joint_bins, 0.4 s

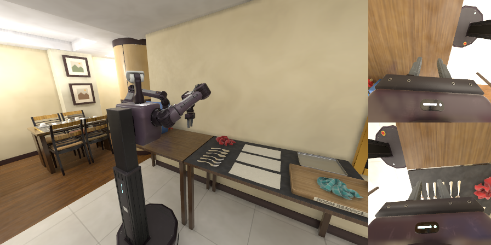R joints 131 34 -121 105 -73 31 67, 473 -156 282, 0 4 -100, 100 0 0, 40. L joints 131 29 -120 104 -72 32 71, 473 124 283, 0 -3 -100, -100 1 0, 40. Torso joints 747. Base. Camera -586 -807 656, 80 54 -26, 55 -83 -3

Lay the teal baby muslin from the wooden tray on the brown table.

128 128 128 128 128 128 128 92 128 128 128 128 128 128 128 93 128 128 42 128
